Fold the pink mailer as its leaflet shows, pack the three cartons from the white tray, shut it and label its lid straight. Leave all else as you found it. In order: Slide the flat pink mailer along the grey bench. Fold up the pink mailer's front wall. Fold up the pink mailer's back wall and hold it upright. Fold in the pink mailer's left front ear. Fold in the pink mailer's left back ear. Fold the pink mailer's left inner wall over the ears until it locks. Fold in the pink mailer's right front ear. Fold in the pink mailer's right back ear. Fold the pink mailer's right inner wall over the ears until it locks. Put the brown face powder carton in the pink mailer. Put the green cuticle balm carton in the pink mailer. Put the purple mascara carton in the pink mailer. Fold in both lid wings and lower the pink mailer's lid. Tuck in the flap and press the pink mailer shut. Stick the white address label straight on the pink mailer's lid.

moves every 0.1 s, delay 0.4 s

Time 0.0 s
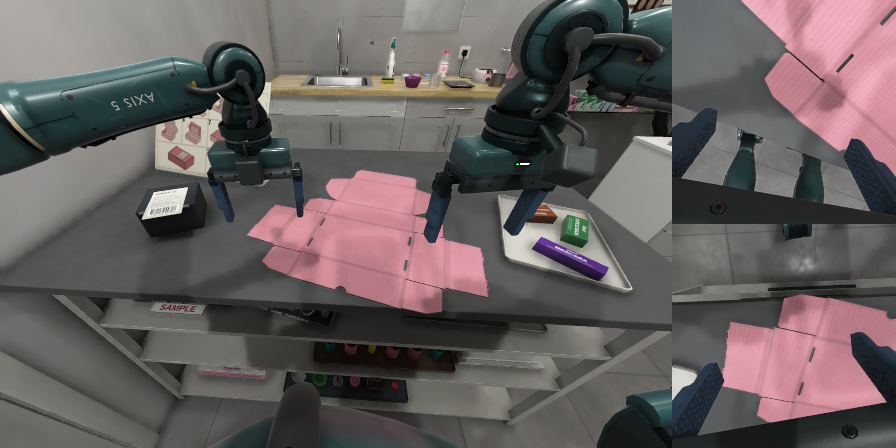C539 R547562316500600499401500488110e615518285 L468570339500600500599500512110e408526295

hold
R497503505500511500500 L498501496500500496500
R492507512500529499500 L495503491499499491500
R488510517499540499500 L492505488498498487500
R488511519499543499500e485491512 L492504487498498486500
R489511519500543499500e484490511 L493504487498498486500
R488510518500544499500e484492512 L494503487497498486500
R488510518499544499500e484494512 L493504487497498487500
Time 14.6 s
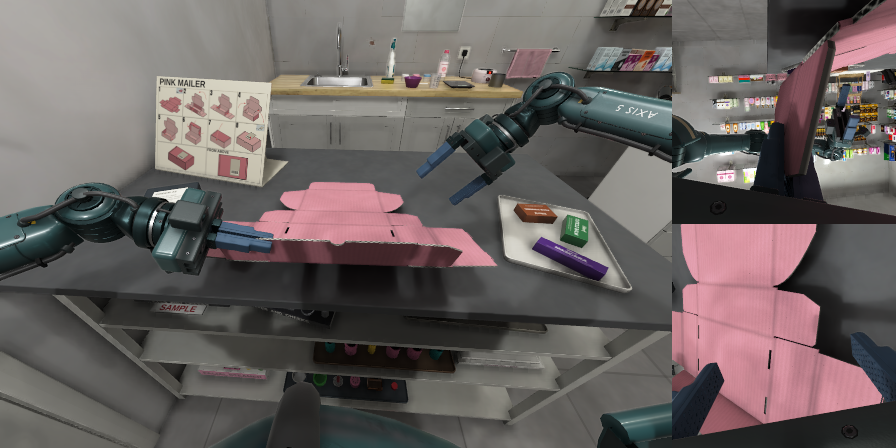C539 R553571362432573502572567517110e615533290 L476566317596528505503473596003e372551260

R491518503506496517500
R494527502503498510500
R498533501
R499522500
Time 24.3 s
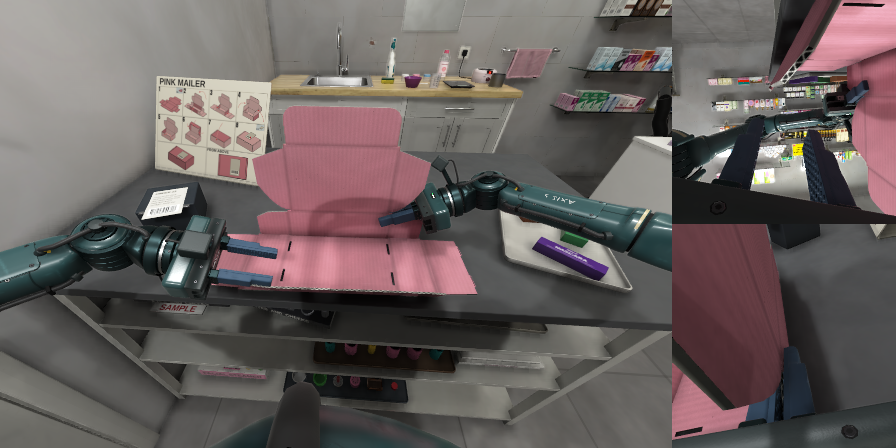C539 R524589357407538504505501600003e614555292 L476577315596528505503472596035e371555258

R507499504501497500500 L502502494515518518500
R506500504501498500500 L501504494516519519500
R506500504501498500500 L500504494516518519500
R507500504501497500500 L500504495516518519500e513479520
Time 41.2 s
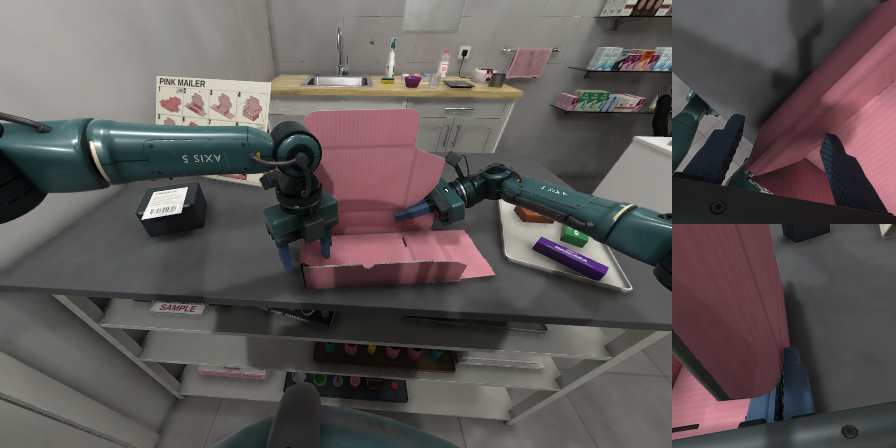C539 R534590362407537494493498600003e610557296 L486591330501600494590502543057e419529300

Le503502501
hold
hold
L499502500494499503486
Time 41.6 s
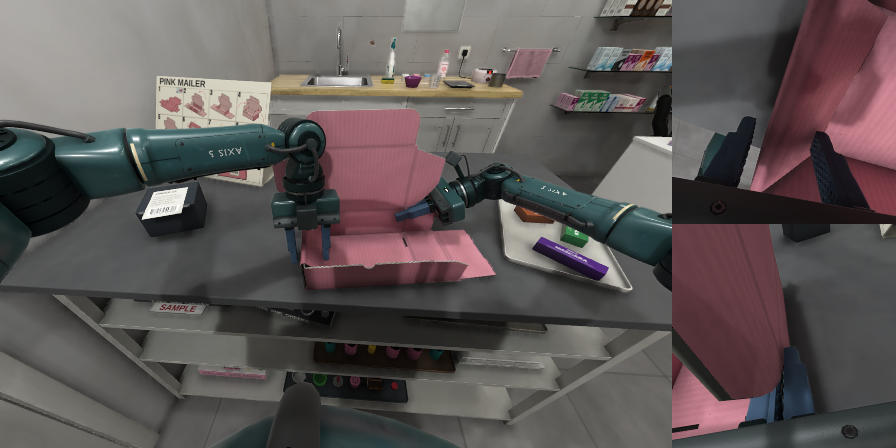C539 R534590362407537494493498600003e610557296 L487592333502598479600500509049e424533303

L498503500487499505500
L498504500484499506500
L498503500485498506500
L498503500485498506500
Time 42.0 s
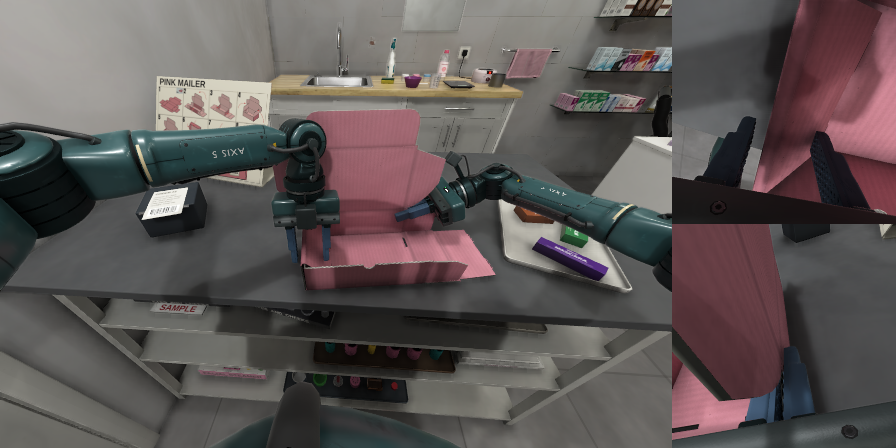C539 R534590363407537494493498600003e610557296 L487592333501597476600501509049e426534303

L498504500485499506500
L498504500486499506500
L498504498487499506500e535502499
L498502499491499503490e530492498
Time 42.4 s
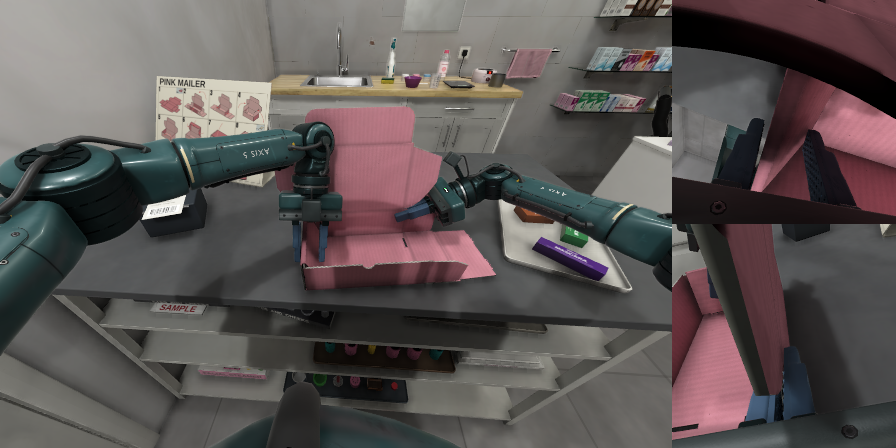C539 R534590362408538494493499600003e610557296 L487593333494588454599512509035e438539305

Re501497499 L499500501497500499478
L499501502500500496500
L498501500500500495500
L499502499500500495500
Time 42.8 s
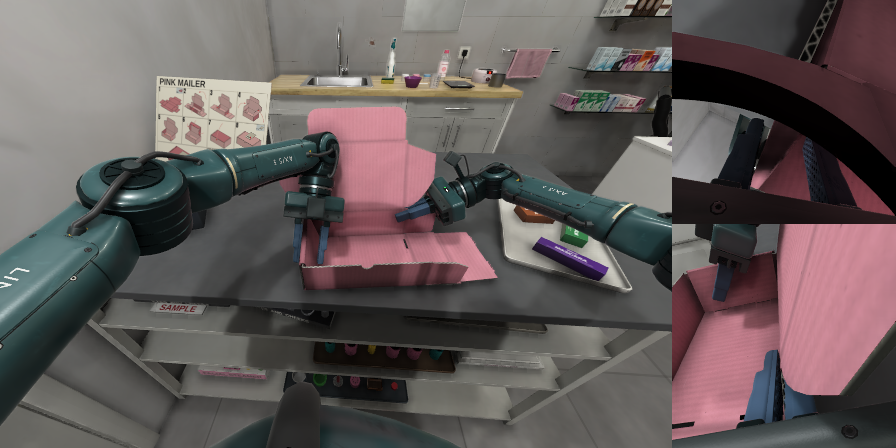C539 R534589363408538494493499600005e610556296 L486593333489578438598520508035e451539305

L500503499500500495500
L500503500500500496500
L500503500500500499497
hold
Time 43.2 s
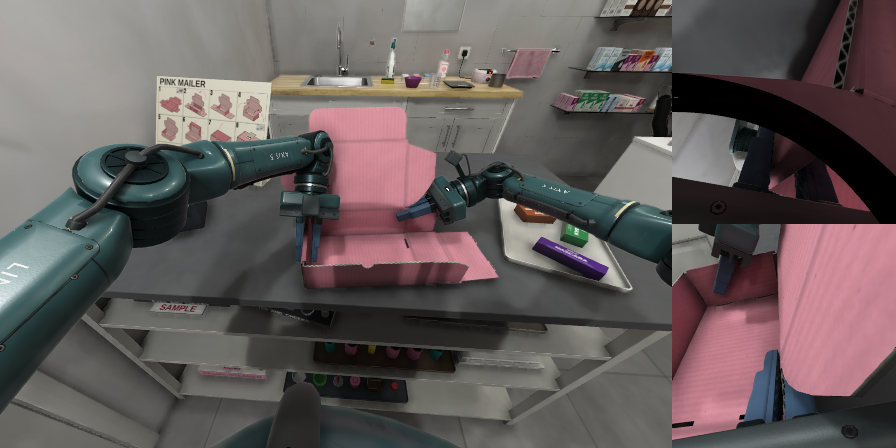C539 R535590363408538494493499600005e610556296 L485593333495578438599512508017e448538305

L500503500500500500492
L500503500500500500493
L500503500500499501494
L500503500500499501494
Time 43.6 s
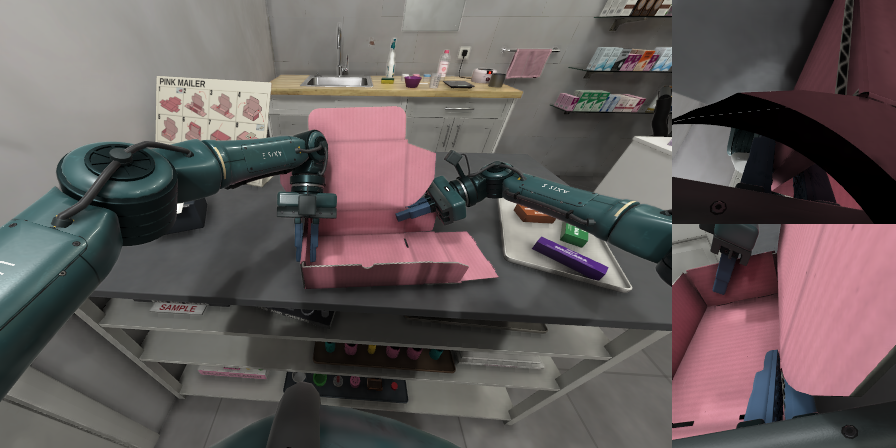C539 R535590363408538494493498600005e610556296 L485593333498579438599509507015e446538305

L500503500500500502494
L500503500500500502500
hold
hold
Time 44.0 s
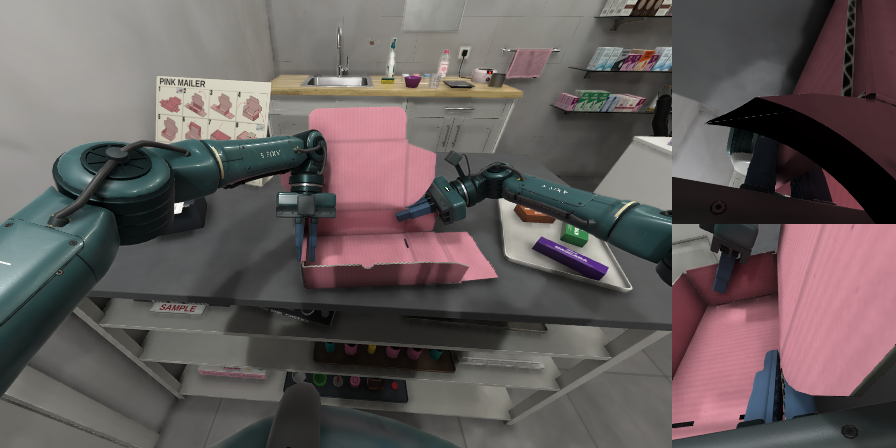C539 R535590363408538494493498600005e610556296 L485593333499579438599507508011e445538305

hold
L500507500500500503506
L500510500
L500514500
L500517500500500502506
L500519499499500501506
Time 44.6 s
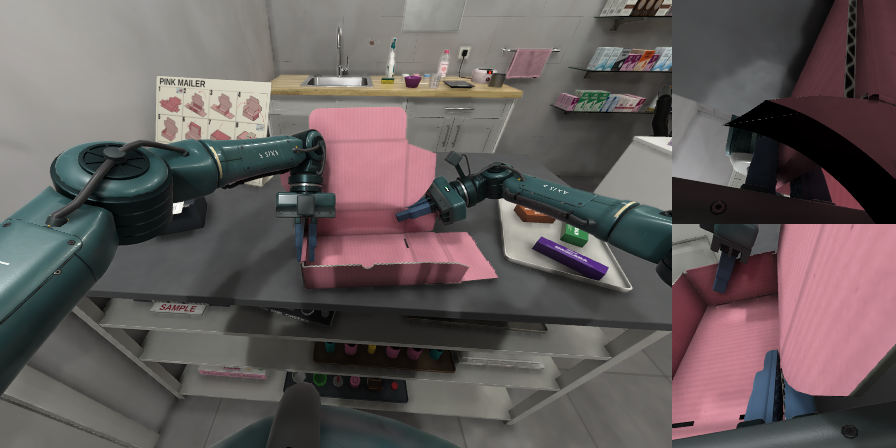C539 R535590363408538494493498600005e610556296 L485593333500579438599507508011e445538305

L500519499
L500518498
hold
hold
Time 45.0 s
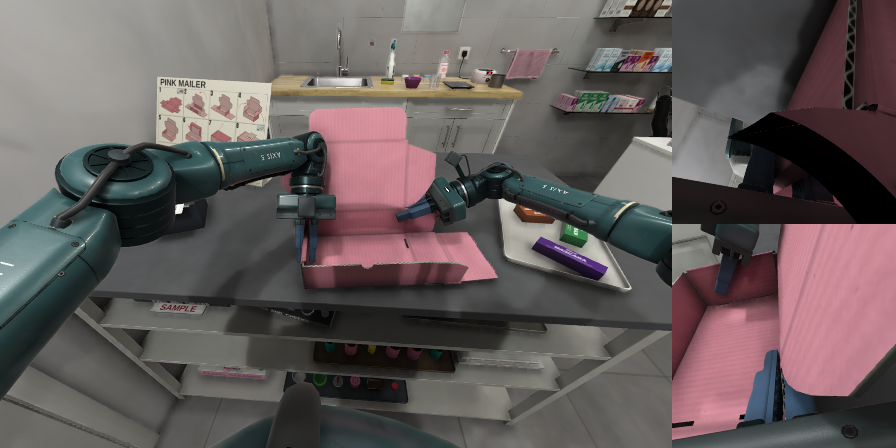C539 R535590363408538495493498600005e610556297 L485595334498580440599508508013e445538306

hold
L500515496493499502510
L500516496493499503507
L500516496492500504500
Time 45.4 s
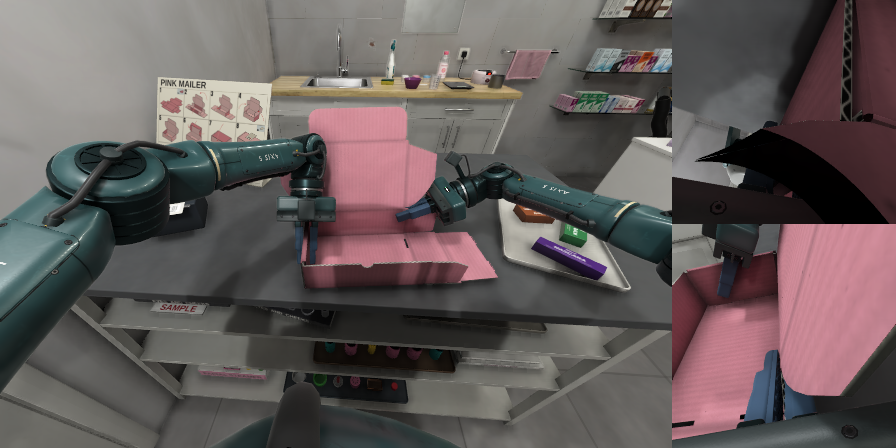C539 R535590363408538495493498600005e610556297 L485596335499582443599507508013e444538306

L500517496491501504500
L500517495490501504500
L500517495490501503500
hold
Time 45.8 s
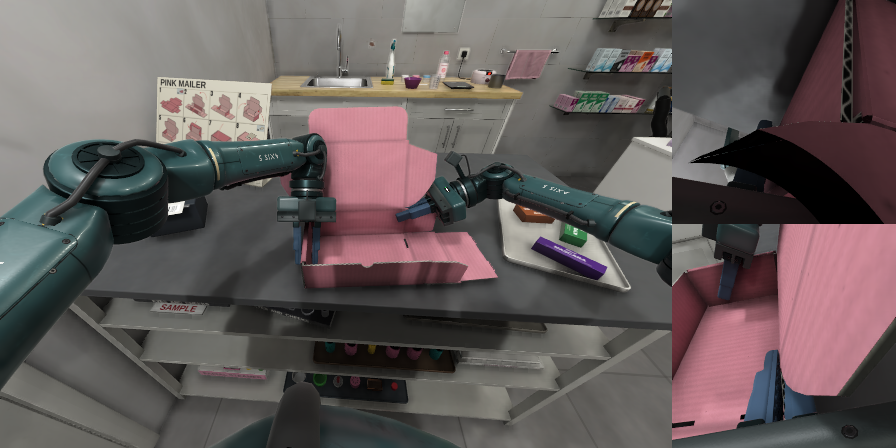C539 R535590363408538495493498600004e610556297 L485597335498583444599509509020e444537306

hold
L501509494489502497500
L501503493489503493500
L501497494490503492500
